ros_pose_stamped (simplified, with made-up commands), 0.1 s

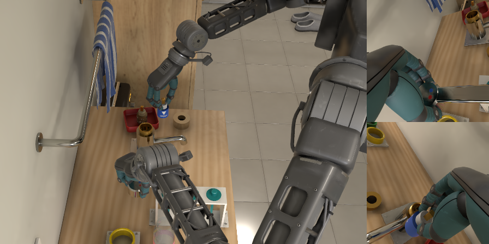R 516 -101 185, 0 0 -100, 51 86 -1, 16, tips 15 30 124, 25 61 126, 6 61 125, -10 43 55. L 430 236 207, 0 0 -100, -88 47 0, 36, tips 16 -20 124, 24 -71 125, 6 -70 125, -10 -43 56. Base. Camera 60 919 1155, 26 -68 -68, -91 -40 5
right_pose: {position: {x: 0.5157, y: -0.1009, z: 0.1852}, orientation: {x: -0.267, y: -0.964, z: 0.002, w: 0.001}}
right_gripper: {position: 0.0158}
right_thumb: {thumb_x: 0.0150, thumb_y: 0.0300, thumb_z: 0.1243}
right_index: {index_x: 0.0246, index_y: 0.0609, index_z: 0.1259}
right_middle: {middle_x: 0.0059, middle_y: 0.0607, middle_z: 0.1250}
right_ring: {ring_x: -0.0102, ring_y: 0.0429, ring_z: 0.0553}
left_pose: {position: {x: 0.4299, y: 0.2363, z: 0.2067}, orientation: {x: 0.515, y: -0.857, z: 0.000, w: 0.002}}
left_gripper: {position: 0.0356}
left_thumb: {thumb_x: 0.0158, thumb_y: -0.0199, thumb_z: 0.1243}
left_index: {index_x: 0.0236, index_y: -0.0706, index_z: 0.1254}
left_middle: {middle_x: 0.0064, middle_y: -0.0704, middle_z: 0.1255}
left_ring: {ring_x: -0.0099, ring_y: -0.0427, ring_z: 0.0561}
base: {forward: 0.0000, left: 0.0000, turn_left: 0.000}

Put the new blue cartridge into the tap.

right_pose: {position: {x: 0.5385, y: -0.0737, z: 0.1842}, orientation: {x: -0.113, y: -0.994, z: 0.003, w: 0.000}}
right_gripper: {position: 0.0008}
right_thumb: {thumb_x: 0.0169, thumb_y: 0.0459, thumb_z: 0.1194}
right_index: {index_x: 0.0227, index_y: 0.0514, index_z: 0.1229}
right_middle: {middle_x: 0.0057, middle_y: 0.0539, middle_z: 0.1222}
right_ring: {ring_x: -0.0102, ring_y: 0.0429, ring_z: 0.0552}
left_pose: {position: {x: 0.4300, y: 0.2362, z: 0.2071}, orientation: {x: 0.515, y: -0.857, z: 0.000, w: 0.002}}
left_gripper: {position: 0.0205}
left_thumb: {thumb_x: 0.0182, thumb_y: -0.0539, thumb_z: 0.1133}
left_index: {index_x: 0.0211, index_y: -0.0518, index_z: 0.1196}
left_middle: {middle_x: 0.0066, middle_y: -0.0543, middle_z: 0.1195}
left_ring: {ring_x: -0.0098, ring_y: -0.0420, ring_z: 0.0557}
base: {forward: -0.0001, left: 0.0002, turn_left: 0.000}
